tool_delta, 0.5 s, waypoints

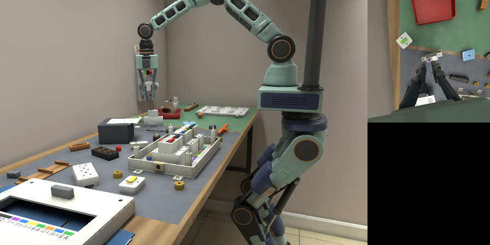R -160 174 1233, 1 100 0, 100 -1 3, 19. Base. Camera 1093, 0 23 97, 100 2 0

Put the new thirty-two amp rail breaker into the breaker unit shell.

R495498501501500499500
